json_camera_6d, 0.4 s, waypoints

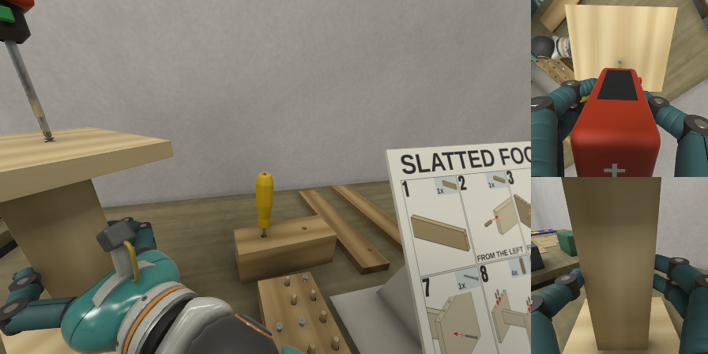R -227 93 232, -87 -19 45, 49 -33 81, 63, tips 0 -42 145, 12 38 146, -12 38 146. L -223 -180 143, 0 93 36, -85 -19 49, 34, tips 0 25 143, 12 -27 146, -12 -27 146. Base. Head 0 22. Camera 1069, 0 -93 -37
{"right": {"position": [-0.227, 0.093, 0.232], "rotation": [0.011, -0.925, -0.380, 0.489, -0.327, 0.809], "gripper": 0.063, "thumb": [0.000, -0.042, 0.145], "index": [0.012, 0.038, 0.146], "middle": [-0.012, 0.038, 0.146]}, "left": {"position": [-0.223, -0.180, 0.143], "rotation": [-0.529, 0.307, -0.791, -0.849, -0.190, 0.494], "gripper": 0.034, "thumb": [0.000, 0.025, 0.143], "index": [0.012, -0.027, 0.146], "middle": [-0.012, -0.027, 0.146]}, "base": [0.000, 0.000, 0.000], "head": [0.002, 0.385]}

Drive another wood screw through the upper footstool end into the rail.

{"right": {"position": [-0.228, 0.092, 0.233], "rotation": [0.011, -0.925, -0.379, 0.476, -0.329, 0.816], "gripper": 0.048, "thumb": [0.000, 0.009, 0.123], "index": [0.012, -0.006, 0.131], "middle": [-0.012, -0.005, 0.132]}, "left": {"position": [-0.226, -0.164, 0.151], "rotation": [-0.543, 0.283, -0.791, -0.840, -0.201, 0.504], "gripper": 0.020, "thumb": [0.000, -0.020, 0.116], "index": [0.012, 0.012, 0.129], "middle": [-0.012, 0.012, 0.129]}, "base": [0.000, 0.000, -0.001], "head": [0.003, 0.385]}
